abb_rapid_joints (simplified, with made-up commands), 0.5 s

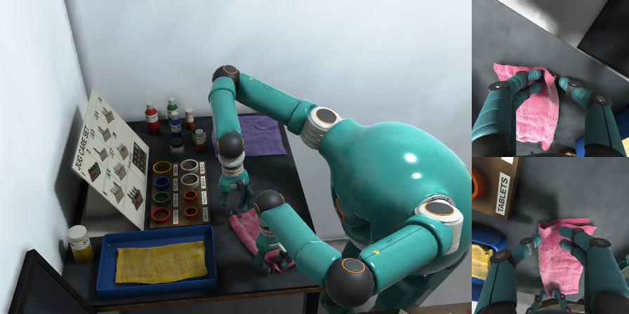R joints 130 88 -87 131 -73 83 67, 399 -217 53, -4 0 -100, -100 -6 4, 27, tips 0 -23 146, 12 21 147, -12 22 147. L joints 129 46 -83 113 -75 81 97, 398 1 25, -9 -1 -100, 99 6 -9, 28, tips 0 23 145, 12 -22 146, -12 -22 146. Torso joints 304. Base. Camera 887 780 1110, -35 -71 -61, -89 46 -3
T_ROB_R: MoveAbsJ [130.0,87.5,-86.9,131.0,-73.4,83.3,66.5], v10, fine, tool0;
T_ROB_R: g_MoveTo 27.2;
T_ROB_R: Set_thumb [0.0,-22.6,145.7];
T_ROB_R: Set_index [11.5,21.3,146.7];
T_ROB_R: Set_middle [-11.5,22.2,146.7];
T_ROB_L: MoveAbsJ [129.3,46.1,-82.9,113.2,-75.5,81.4,97.3], v10, fine, tool0;
T_ROB_L: g_MoveTo 27.6;
T_ROB_L: Set_thumb [0.0,22.7,145.2];
T_ROB_L: Set_index [11.5,-22.1,146.3];
T_ROB_L: Set_middle [-11.5,-21.9,146.1];
Set_torso [304.1];
Set_base [0.0,0.0,0.0];

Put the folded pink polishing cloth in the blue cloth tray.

T_ROB_R: g_MoveTo 27.5;
T_ROB_R: Set_thumb [0.0,-23.3,145.7];
T_ROB_R: Set_index [11.5,22.3,146.8];
T_ROB_R: Set_middle [-11.5,22.2,147.0];
T_ROB_L: MoveAbsJ [132.2,46.5,-81.5,113.8,-74.2,83.6,98.6], v60, fine, tool0;
T_ROB_L: Set_thumb [0.0,22.6,145.3];
T_ROB_L: Set_index [11.5,-22.6,146.4];
T_ROB_L: Set_middle [-11.5,-22.1,146.1];
